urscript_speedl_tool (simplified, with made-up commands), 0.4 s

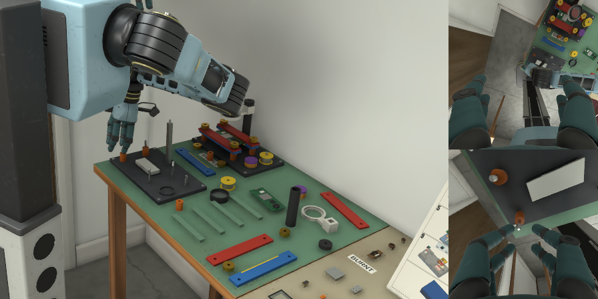R -237 692 1362, -20 98 -6, 28 0 -96, 26, tips 19 -21 131, 19 21 131, -19 21 131, -19 -21 131. L -232 321 1450, 0 100 0, 86 0 -50, 112, tips 19 66 131, 19 -66 131, -19 -66 131, -19 66 131. Base. Camera 759, 4 45 89, 100 -8 0

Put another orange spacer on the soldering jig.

right: speedl(in_tool([0.075, 0.218, -0.091, 0.00, 0.00, -0.10]), a=5)
right: rq_move(196)
right: set_thumb([0.000, 0.000, 0.000])
right: set_index([0.000, 0.000, 0.000])
right: set_middle([0.000, 0.000, 0.000])
right: set_ring([0.000, 0.000, 0.000])
left: speedl(in_tool([0.000, 0.001, 0.000, 0.00, 0.00, 0.00]), a=5)
left: rq_move(0)
left: set_thumb([0.000, 0.000, 0.000])
left: set_index([0.000, 0.000, 0.000])
left: set_middle([0.000, 0.000, 0.000])
left: set_ring([0.000, 0.000, 0.000])
set_base([0.000, 0.000, 0.000])
